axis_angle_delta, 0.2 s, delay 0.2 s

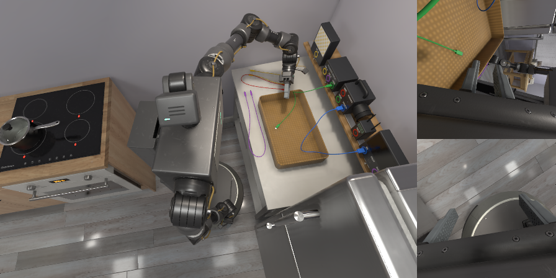R 121 -251 496, -27 -40 -88, -96 11 24, 110. L 454 414 960, 0 -87 -49, -35 -46 81, 26. Base. Camera 197 -327 1968, -13 41 -90, 99 11 -9

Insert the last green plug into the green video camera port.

right position: 0.0 0.0 0.0
left position: -2.8 -2.3 -2.3; rotation: 0.55 -0.28 -0.78 28.3
base: 0.0 0.0 0.0
